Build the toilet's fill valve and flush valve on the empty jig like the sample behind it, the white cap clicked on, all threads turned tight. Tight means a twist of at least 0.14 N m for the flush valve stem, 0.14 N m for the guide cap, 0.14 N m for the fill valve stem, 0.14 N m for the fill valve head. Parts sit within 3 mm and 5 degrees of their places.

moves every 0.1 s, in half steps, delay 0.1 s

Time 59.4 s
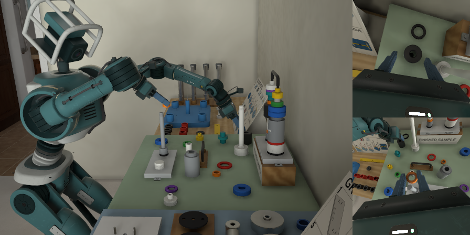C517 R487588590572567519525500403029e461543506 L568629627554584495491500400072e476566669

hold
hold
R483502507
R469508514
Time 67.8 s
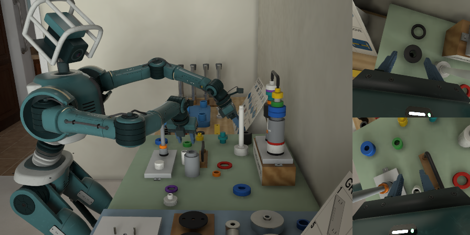C517 R504628592514584552596500474043e465581495 L568629627554584495491500400072e476566669

R490492469506522498500
R488486451508544499500
R484486445506562498500
R483498453506570496500
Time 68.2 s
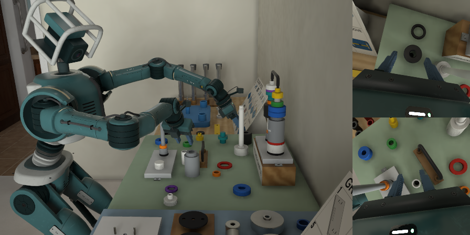C517 R502626584527582550588500452043e461580488 L568629626554584495491500400072e476566669

R486510467508566495500
R490516479509552493500
R493512489505532492500
R496506496502516494500
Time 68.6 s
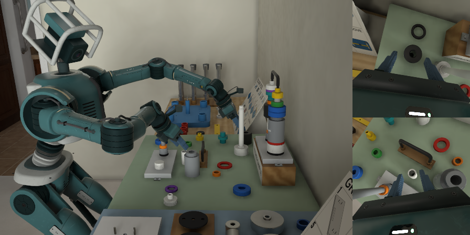C517 R500627578548578540563501422043e457581482 L568629627554584495491500400072e476566669

hold
R500500500
hold
hold
R510508507500500500494
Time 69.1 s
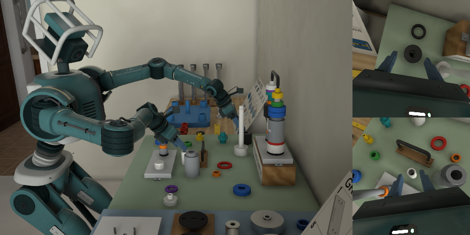C517 R499628577553576537557500418043e458583482 L568629627554584495491500400072e476566669

R519522513
R519542513498500502500e511516519
R513556511e507522515
R508552507
